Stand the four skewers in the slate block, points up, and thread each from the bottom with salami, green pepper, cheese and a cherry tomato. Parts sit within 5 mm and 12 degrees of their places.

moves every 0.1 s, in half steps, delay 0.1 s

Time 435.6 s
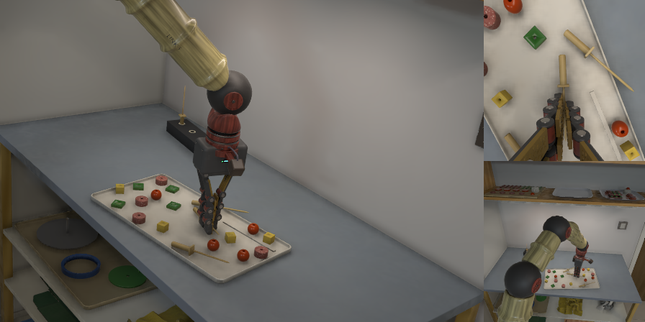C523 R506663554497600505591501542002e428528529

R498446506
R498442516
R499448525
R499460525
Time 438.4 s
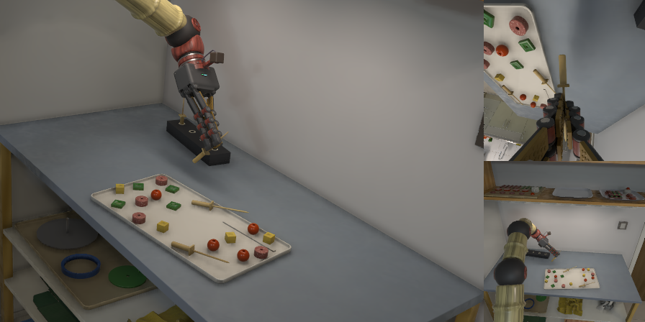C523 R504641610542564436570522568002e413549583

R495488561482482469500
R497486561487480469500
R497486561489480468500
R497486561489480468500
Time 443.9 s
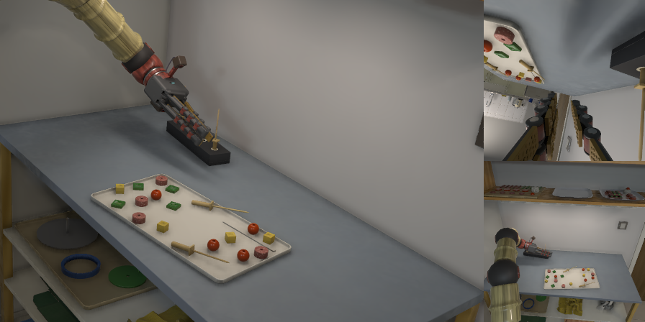C523 R498644617561543433561528574021e407555590

R511502412503516536500
R511504412506514535500
R509504413507512535500
R509504413509512536500
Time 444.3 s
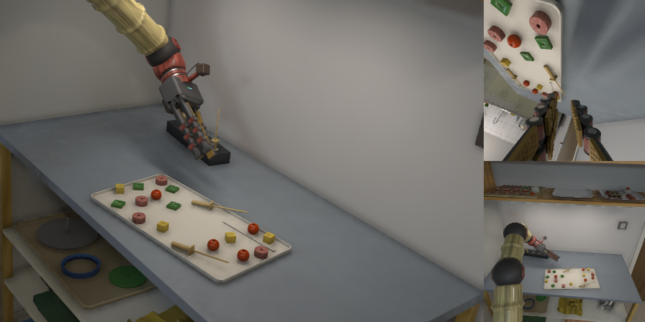C523 R500646599540559430559542569021e414547580

R511502414512512535500
R511504414517512533500
R509504413520510532500
R509502413520508532500
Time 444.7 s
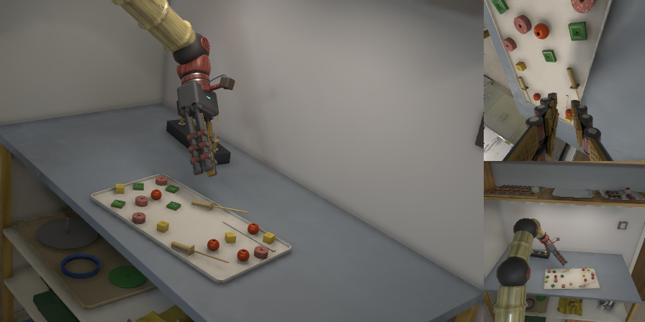C523 R502648580518574435553548570021e421540567

R510502416522508530500
R512504416526508527500
R512504415529508524500
R511502414530506521500
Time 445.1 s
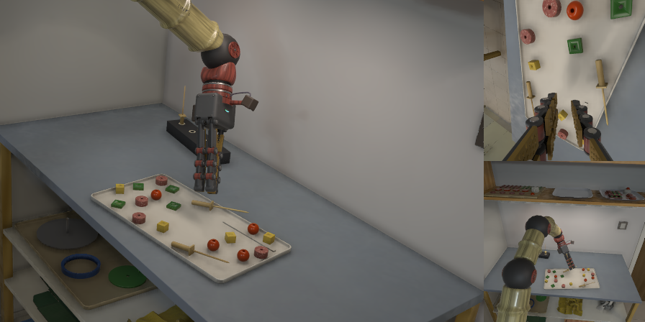C523 R505649563498587450547545576021e428534552

R511502414531506519500
R510502416532506517500
R512504416536504512500
R512504416536504506500
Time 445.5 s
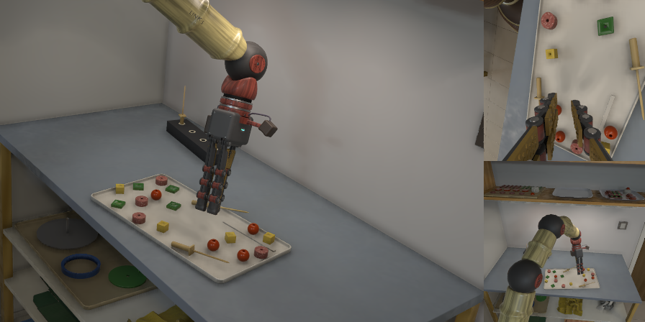C523 R507651545485595473546531583021e432530535

R512502416536506501500
R511502418536506501500
R511502429531504497500
R508502441526504495500
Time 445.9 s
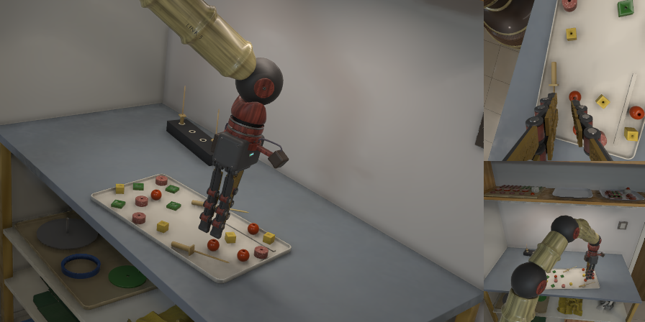C523 R510652528484599499549509587021e433527518

R505498461517504496500
R501498477510502497500
R499498493
R498498499500500500500
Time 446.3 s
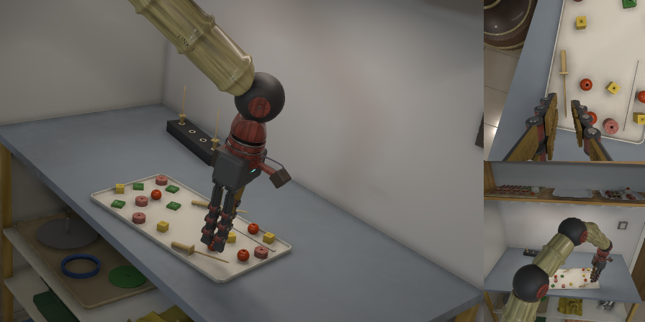C523 R511653522486599509550500586021e432526512

R498496499
hold
hold
R497496501
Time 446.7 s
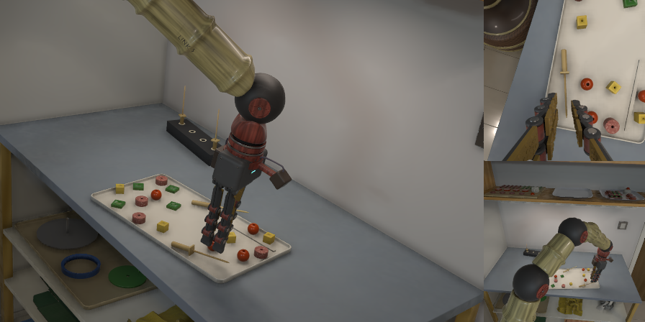C523 R511653522486599508550500586021e432526512

R497496503
R496496505
hold
hold
hold
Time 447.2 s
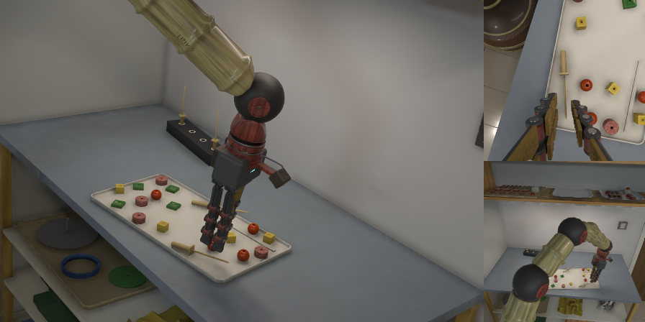C523 R510653522486599508550500586021e432526512

R499508504500500500491
R499520504
R497534503
R497540501
R497536501
